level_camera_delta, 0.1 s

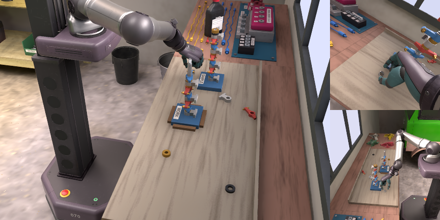R 121 795 1412, 2 96 29, 100 0 -6, 20, tips 15 23 124, 15 71 126, 7 44 74, -10 41 66, -21 40 59. Base. Camera 864, 0 59 81, 100 0 0

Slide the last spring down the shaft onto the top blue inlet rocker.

R503516498500500500498t500502500i500497500m500500500l500500500
